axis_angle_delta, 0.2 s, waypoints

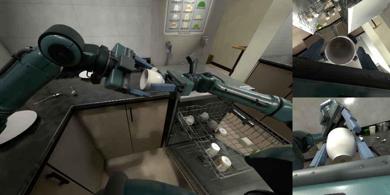R 388 -106 1077, 2 99 15, 100 -2 -2, 67. L 391 -92 1080, 18 -83 -53, 71 -27 65, 86. Base. Head -14 37. Camera 114 -21 1226, 78 -19 -60, -24 -97 0

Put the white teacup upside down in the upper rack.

right position: 0.0 0.0 0.0; rotation: 0.92 -0.05 0.39 0.1; gripper: 6.2
left position: 0.0 0.0 0.0; rotation: 0.97 -0.18 0.19 0.1
base: -4.3 0.0 5.9
head: 0.1 0.0
